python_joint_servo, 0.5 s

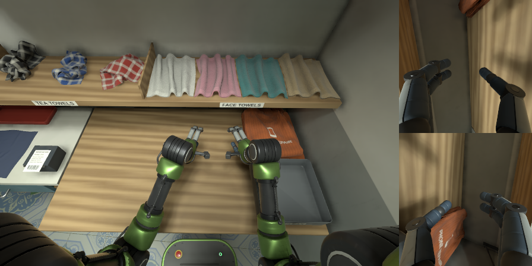R joints -5 -7 130 5 -100 -12, 539 -143 217, 85 28 -45, 43 15 89, 52, tips 0 -35 145, 12 34 147, -12 34 146. L joints -27 -1 124 -3 -99 7, 540 9 217, 84 -30 -45, -43 15 -89, 52, tips 0 35 145, 12 -35 147, -12 -34 147. Torso joints 665. Base. Head 0 54. Camera 105 0 861, 58 0 -81, 0 -100 0
right.servo_j([-0.085, -0.126, 2.262, 0.091, -1.740, -0.204])
right.gripper.move(0.052)
right.move_thumb(0.000, -0.035, 0.145)
right.move_index(0.012, 0.034, 0.147)
right.move_middle(-0.012, 0.034, 0.146)
left.servo_j([-0.477, -0.023, 2.157, -0.051, -1.734, 0.120])
left.gripper.move(0.052)
left.move_thumb(0.000, 0.035, 0.145)
left.move_index(0.012, -0.035, 0.147)
left.move_middle(-0.012, -0.034, 0.147)
torso.move(0.665)
base.move(0.000, 0.000, 0.000)
head.move(-0.001, 0.951)

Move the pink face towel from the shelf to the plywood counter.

right.servo_j([-0.084, -0.120, 2.271, 0.092, -1.755, -0.204])
right.move_middle(-0.012, 0.034, 0.147)
left.servo_j([-0.476, -0.015, 2.163, -0.051, -1.749, 0.119])
torso.move(0.716)
head.move(0.000, 0.951)
